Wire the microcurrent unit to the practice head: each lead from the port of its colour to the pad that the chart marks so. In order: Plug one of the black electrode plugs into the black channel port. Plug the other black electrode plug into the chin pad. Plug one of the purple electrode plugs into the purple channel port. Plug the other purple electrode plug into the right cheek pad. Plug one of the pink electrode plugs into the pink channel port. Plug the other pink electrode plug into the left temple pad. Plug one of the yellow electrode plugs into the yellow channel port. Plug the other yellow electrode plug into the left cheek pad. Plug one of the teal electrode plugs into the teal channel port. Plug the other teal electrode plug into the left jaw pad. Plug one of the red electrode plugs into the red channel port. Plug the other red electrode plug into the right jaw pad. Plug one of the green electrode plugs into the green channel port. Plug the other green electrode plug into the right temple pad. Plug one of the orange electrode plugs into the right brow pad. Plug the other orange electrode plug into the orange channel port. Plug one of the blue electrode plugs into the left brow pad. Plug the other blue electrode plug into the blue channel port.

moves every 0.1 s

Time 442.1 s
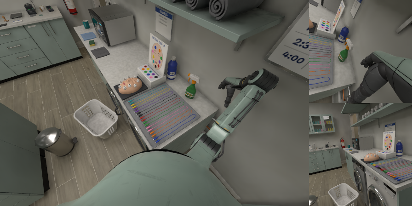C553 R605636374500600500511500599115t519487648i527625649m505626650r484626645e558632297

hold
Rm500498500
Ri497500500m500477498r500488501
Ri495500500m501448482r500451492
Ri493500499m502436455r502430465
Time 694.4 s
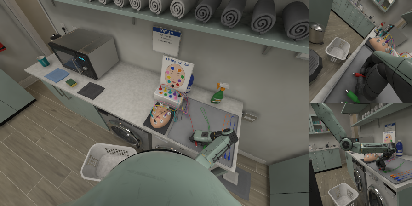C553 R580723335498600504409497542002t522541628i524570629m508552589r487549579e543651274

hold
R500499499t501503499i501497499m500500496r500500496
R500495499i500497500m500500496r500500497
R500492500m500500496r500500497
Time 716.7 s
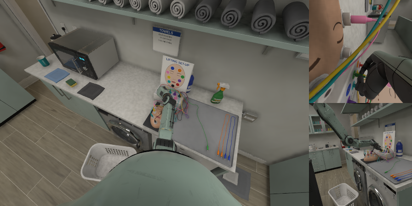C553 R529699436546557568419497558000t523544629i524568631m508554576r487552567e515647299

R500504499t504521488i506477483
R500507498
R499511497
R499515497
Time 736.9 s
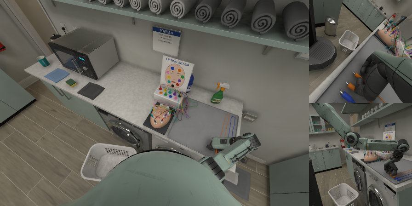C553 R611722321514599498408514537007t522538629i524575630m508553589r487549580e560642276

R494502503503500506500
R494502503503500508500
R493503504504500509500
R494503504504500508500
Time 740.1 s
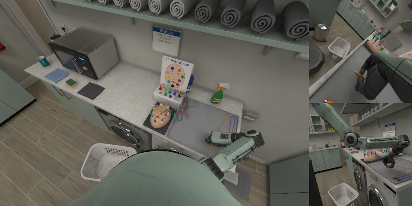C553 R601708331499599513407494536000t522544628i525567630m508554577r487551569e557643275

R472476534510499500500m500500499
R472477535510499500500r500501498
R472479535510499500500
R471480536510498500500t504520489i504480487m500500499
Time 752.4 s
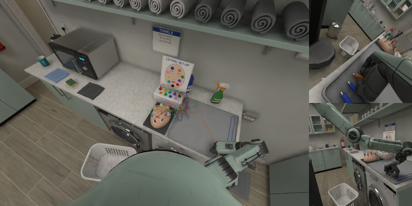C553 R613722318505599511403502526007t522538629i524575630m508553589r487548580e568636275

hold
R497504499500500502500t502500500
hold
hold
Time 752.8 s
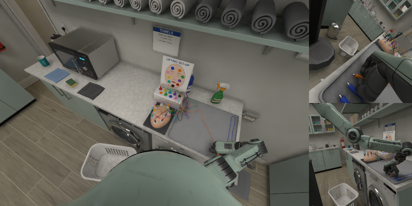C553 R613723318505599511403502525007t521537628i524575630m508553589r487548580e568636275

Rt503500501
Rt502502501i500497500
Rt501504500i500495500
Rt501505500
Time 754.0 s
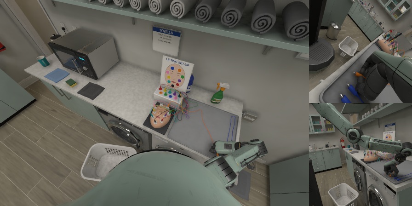C553 R612722317503599511403500525000t522543627i525568630m508553585r487548576e567637274

R503486486499504501500m500500496r500500497
R505487476498507502500t501503500i500497499m500500496r500501497
R508491468497509503500m500500496r500501497
R509500466497510504500m500500496r500501497
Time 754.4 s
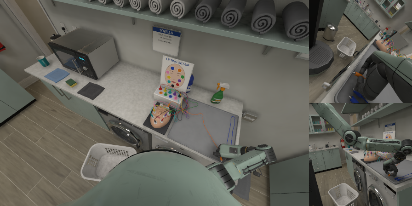C553 R614717308502600508406499535000t522543628i525568630m508553580r487549571e566640268

R509512471497510503500t500503499i501496499r500501497
R506519480497508502500m500501499r500501498
R502520491r500501499
R500520498499501500500i500496498m500501499
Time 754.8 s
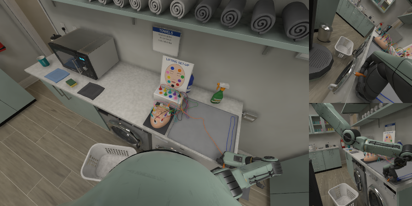C552 R617722299499600505411497545000t521545625i525570631m508553577r487551569e570638265

R498522500r500501499
R498523501
Rm500500499
hold
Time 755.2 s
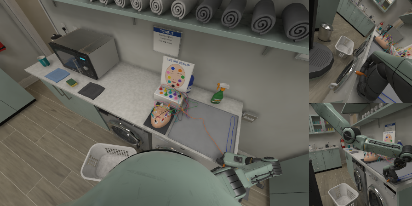C552 R619723299500600506411497545000t519546622i524572631m508554576r486551568e573636266

hold
hold
hold
hold
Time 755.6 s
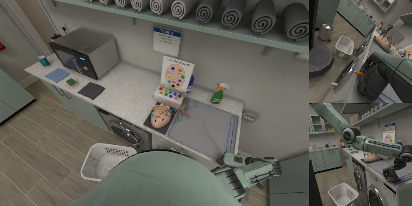C552 R619723299500600506411498545000t519546621i524572631m508554576r486551568e573636266

hold
R497522502
Rt504504504i502487495m500500502r500500501
R497523503t505510500i504480490r500499502
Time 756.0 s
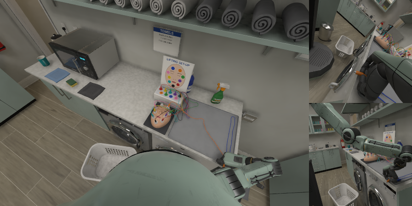C552 R619723299500600506411498545000t519547621i524572631m508554576r486552568e573637266

R497521503t506515498i505476487m500500501r500500501
R497512502r500500499
R496501501m500500499
R493491504499501502500t506515497i505477486
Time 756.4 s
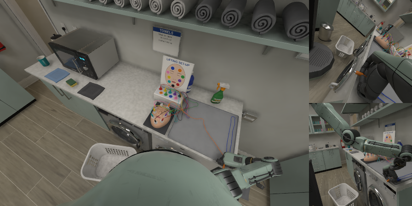C553 R618722298500600505411498545000t519546625i524569631m508554577r486551568e569639264

R488484510498500500500t506517493m500500499
R485477515498500497500
R480476522498501496500t506519490i504481488
R476479532498501495500
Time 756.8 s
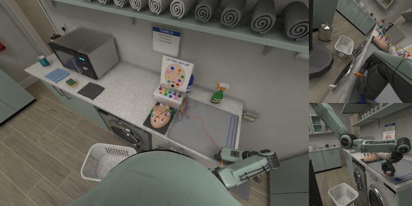C552 R611713304504600502411503546000t519545627i525568631m508554576r487551568e559646265

R474481539498501493500
R471482542498501493500
R470482542499501493500
R470482541500502493500
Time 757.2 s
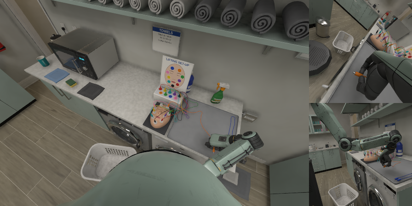C553 R599705322515599498413514547000t519545627i525568631m508554576r487551568e546651269

R470482541501502494500
R471483542502502494500
R471484542502502494500t506519489
R471485541503502494500
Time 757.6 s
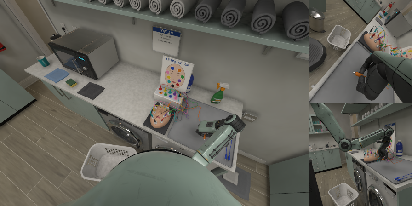C553 R587697340525597499417523550000t519545626i525568631m508554576r487551568e538653274

R471484541504502494500t506518490i503483490m500500499r500501499
R471484541504502495500t506519489i504482489
R471485541505501495500t506517490i503483490
R472486541505501495500t506519489i504482489
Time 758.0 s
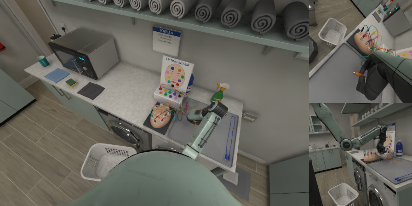C553 R574690359534594503420527554000t519545626i524568631m508554575r486552567e532653280

R472486541506502496500
R471486542507502496500
R471487541507502497500
R471487541507502498500
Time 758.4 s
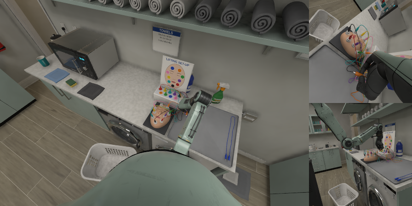C553 R561683378540591510424527559000t519545626i524568631m508554575r486552567e527651287

R471488541507501498500
R471489542508501498500
R472489542509501498500
R472490541509501499500
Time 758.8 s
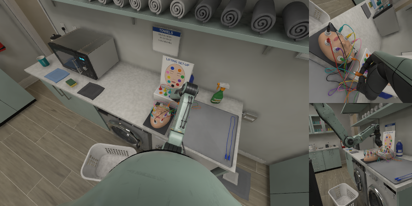C553 R548678397543588519426523564000t519545626i524568631m508554575r486552567e523648294

R472492541509501500500t506520488
R472493541509501501500
R472494542509500502500
R472497542509500502500
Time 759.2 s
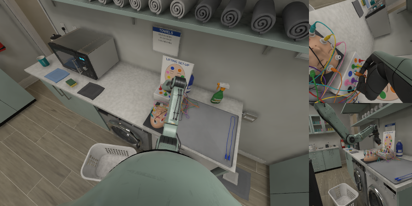C553 R536674416543586529427514567000t519545626i524568631m508554575r486552567e518644303

R472500542510500502500
R472504542511500503500
R475514538510500504500
R480527532510499504500
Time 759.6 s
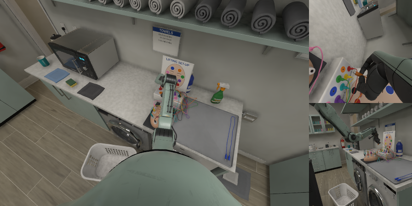C553 R523677435539583540427501569000t519545626i524568631m508554575r486552567e514640310

R487537522508499504500
R496541509505499502500
R500534500
R502519498t506520487i504482490
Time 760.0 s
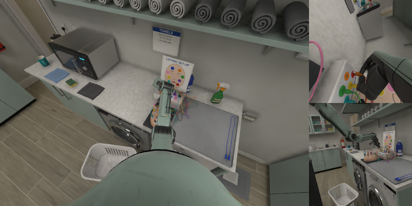C553 R519692441536581546427494568000t519545626i524568631m508554575r486552567e513638311

Rt506519488i504483491
R501501499t505515491i502487494m500501499
Rt505511493i502491496r500501499
Rt504509495i501493497r500500499
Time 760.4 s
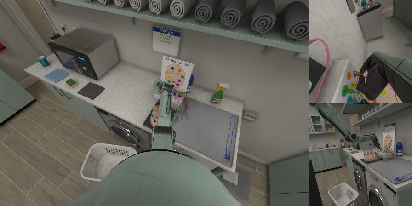C553 R519693441536581547427494568000t520546626i524569632m508555575r486552567e514638311

hold
Ri502491495m500500501r500499501
hold
R500501500
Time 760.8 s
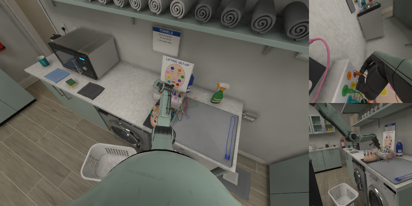C553 R519693441536581547427494568000t521546626i524570633m508555575r487552567e514638311

R499506499500501501500
R499511498
R499511499501500501500
R500506502
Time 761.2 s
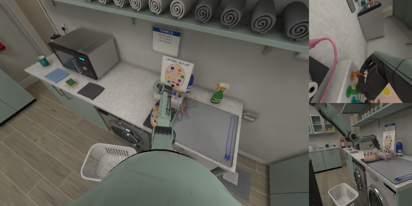C553 R519697440535581547427492568000t521546625i525570633m508555575r486552567e514639311

R500504502
R500504501
R500505500
R500504500
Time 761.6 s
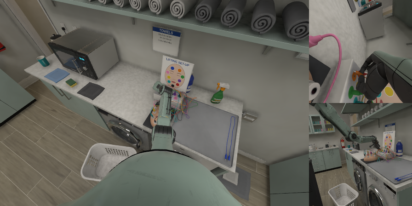C553 R519699441535581547427492568000t521546625i525570633m508555575r486552567e514638312

hold
hold
R500500500
hold
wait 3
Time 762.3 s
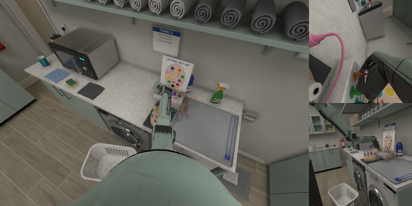C553 R519700441535581547427492568000t521546625i525570633m508555575r486552567e514638312

R500497500
R500486500499502498500
R499475500497504497500
R498468501496507494500t502510495i502489495m500499500
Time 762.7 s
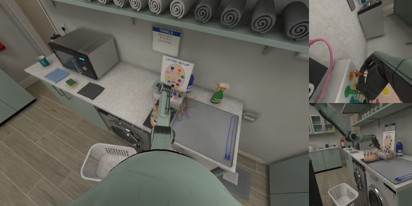C553 R519694441538581545429495570000t521546625i525570633m508555575r486552567e513638312

R497466501496510491500t502509495i502490495
R498462502498513489500t502510495i502489494
R499459502500514488500t502512494i501487493
R501470502503513487500t502514492i501485491
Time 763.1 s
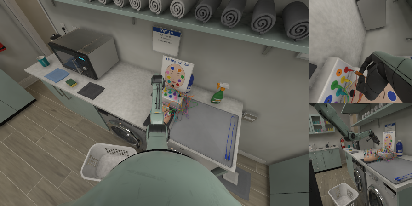C553 R519677441557575534443507582000t520546625i525570633m508554575r486552567e506637313

R504489501506512486500t503516491i502483490
R505509500508509488500t504518490i504481489
R503524500509506490500t505519489i504480488
R502531500509504491500
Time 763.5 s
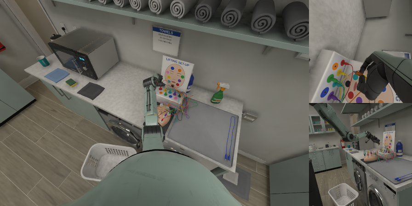C553 R522678441574560531457506590000t519547625i525569632m508554575r486552567e501638312

R501531500509502493500
R499528499508500495500
R499526498507499495500
R500522499505499496500t505518489
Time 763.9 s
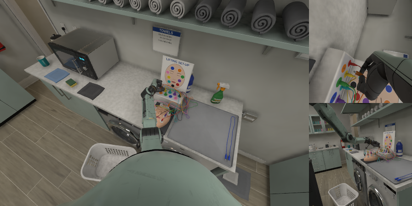C553 R522690441579549537459498591000t519547625i525569632m508554575r486552567e500640310

R500513500t505514492i503485492
R499504500501500500500t505516490i503483490
Rt504513492i501486493
Rt504509494i498491495m500501499r500501499
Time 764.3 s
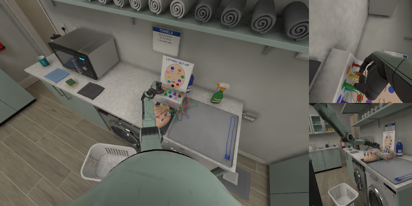C553 R522693441580547538458497591000t519546625i526569632m508554575r486552567e499639310

Rt504508496i500492496
hold
Rm500500501r500499501
hold
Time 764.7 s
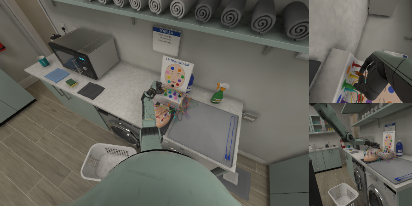C553 R522693441580547538458497591000t520546625i525570633m508555575r486552566e500639311

R501504501
R502511503
R501513503
R500510502
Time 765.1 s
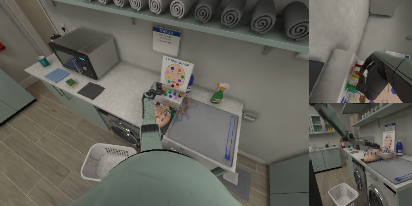C553 R523697442580547538459497591000t520546625i525570633m508555576r486552567e499637314

R499506500
R499503498
R499502497t503510495i501490495
R499503497t503512494i501488494
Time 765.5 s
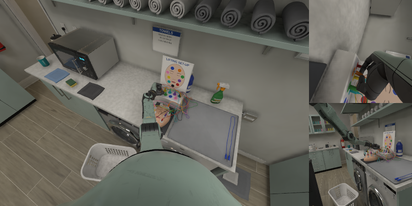C552 R522698442580547538458497591000t520546625i525570633m508555576r486552567e499636314

R499503497t504513493i502486492
R498503497t505515491i503484490
R498503497t505517490i503482489
R498503498t506519489i503480488
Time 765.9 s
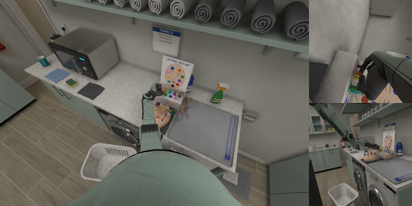C553 R522699441580547538458497591000t519546625i527569632m508555576r486552567e499637313

R497502499i501481489
R497502500
R498502500
R498502500
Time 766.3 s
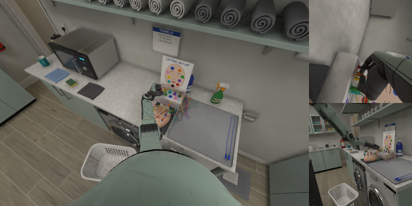C553 R521699441580547538458497591000t517547625i525569632m508555576r486552567e499637314

hold
R499503499
hold
hold
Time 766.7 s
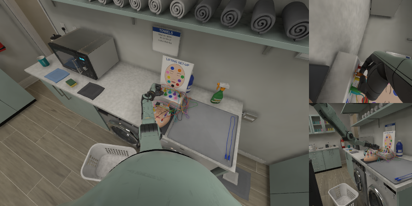C552 R520700441580547538458497591000t517547625i525569632m508555576r486552567e498637314

R500488500
R502473502501501499500
R509458506502504499500t507517489i502483491
R515452506502507500500t507514492i502487494m500500499r500501499
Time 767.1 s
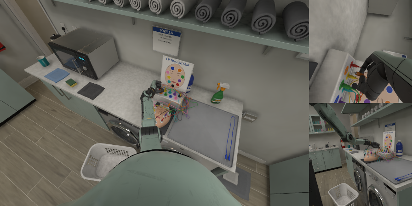C553 R522689442581546537461496592000t518547625i527569632m508555576r486552567e499639311

R522451503501509501500t505510494i499491496m500500498r500501498
R528454497499509503500t505510494m500500499r500501499
R534459489496509506500t505512493i500487493
R537467481493509509500t505514492i503484491m500500501r500499501
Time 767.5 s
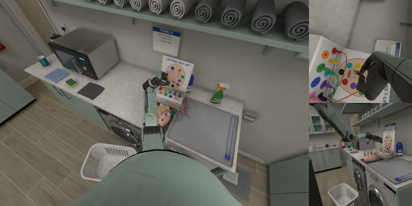C553 R534669440582551525473496596000t521546625i524570633m508555574r486553566e503639311

R538478473491507512500t505516491i504482490
R536488468490504514500t504518489i504480488
R531497464489501515500t504519489
R526502462489498516500
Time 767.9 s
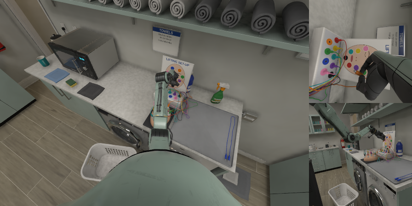C553 R549663426571570512478506597000t520546625i525570633m508555575r486552567e511641308

R522507461490496516500
R519509460491494515500
R515512457491492515500
R512513456492490515500
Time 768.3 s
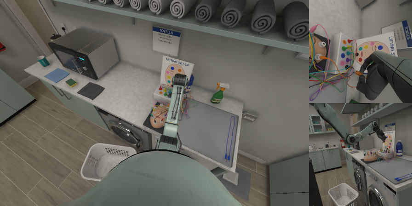C553 R556667408552585508466512593000t520547625i525570633m508555575r486552567e520645301

R510514454493489514500
R508516453494489514500
R505519451495488514500
R503521450496488513500
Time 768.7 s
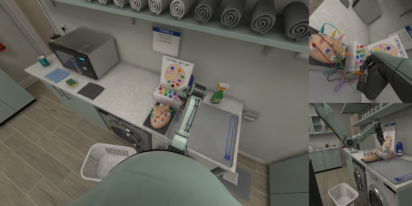C553 R558674387532594509447510584000t520547625i525570633m508555575r486552567e526650289

R501525451497488513500
R499529453498488512500
R497535456498490511500
R496540461498492510500
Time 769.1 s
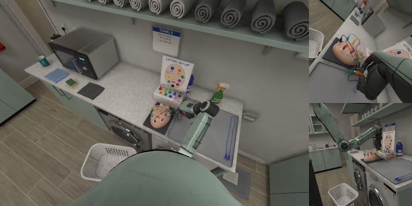C553 R557686367513598511431501572000t520547625i525570633m508555575r486552567e527656276

R494545467498494508500t505517489i503481488
R492546473498496505500t505515491i502483490
R493545480498497503500t504511494i502487493m500500499r500501499
R495539486498498501500t504509495i502490495
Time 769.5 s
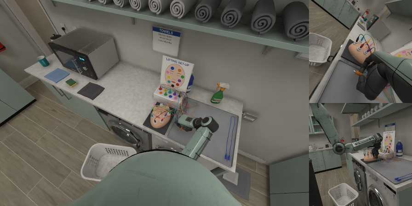C553 R554706354503599510426496567000t521547625i526570633m508555575r486552567e523659267

R497523493
R498508497t503511494i501487493m500500501r500500501
R500501500i501488493
R500500500t503508496i501490495
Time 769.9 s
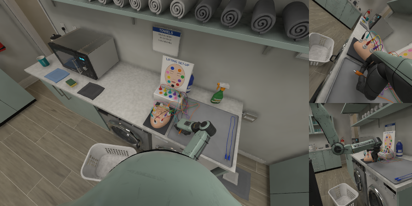C553 R553712352503600509425496566000t520546625i525570633m508555575r486552567e522659265

hold
hold
hold
R500507500t502507497i500491496
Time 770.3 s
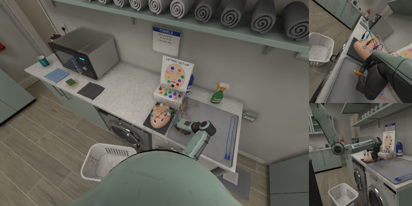C553 R553712352503600509425497566000t521546625i525570633m508555575r486552567e522659265

R500514500t502505498i500493496
R500516500t502503499i501494496
R500513500t501502500
R500511499t501501500i501495497m500499501r500499501
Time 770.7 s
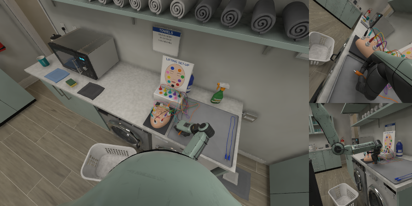C553 R553718352503600509425497566000t521545626i525570632m508555575r486552567e522659265

R500510499t501501500i500496497m500499502
R500509500i500497498m500499503r500499502
R500507500t501502500r500499502
R500504500t501502500m500499503r500499503
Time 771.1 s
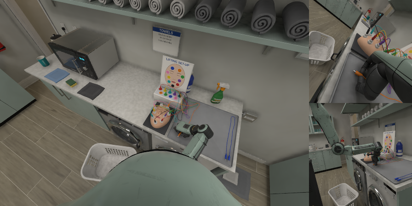C553 R553723352503600509425497566000t521543627i524569632m508553578r487551569e522659266

R500502500
R500502500t501502500m500500502r500499502
Rt501503499
hold
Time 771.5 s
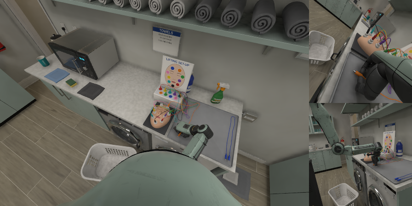C553 R553723353503600509425496567000t521542628i524569631m508553580r487550572e522659266

Rt501504498i501497499m500500499r500501499
Rt500503498
Rt500501500i500499500m500500499r500500499
Rt500499500i499500500m500500501r500499501
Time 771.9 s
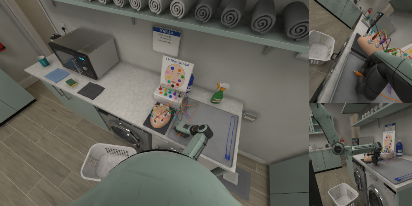C553 R553723353503600509425496567000t521543628i525569631m508553580r487551571e522659266

Ri499501500
Rt501499500i500502500
Rt501499500
Rt500497500i499504500
